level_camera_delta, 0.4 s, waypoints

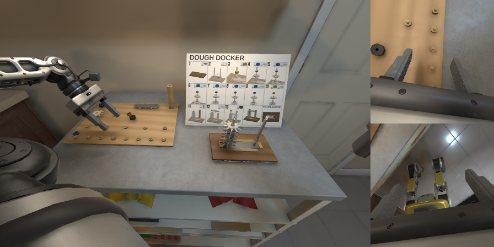R 259 123 74, 0 100 0, 82 0 -57, 110. L -272 316 397, 55 83 -10, -17 0 -99, 68. Base. Head 35 40. Camera 411, 0 64 77, 100 0 0

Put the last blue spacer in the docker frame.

L345529513502527506500 B500500500
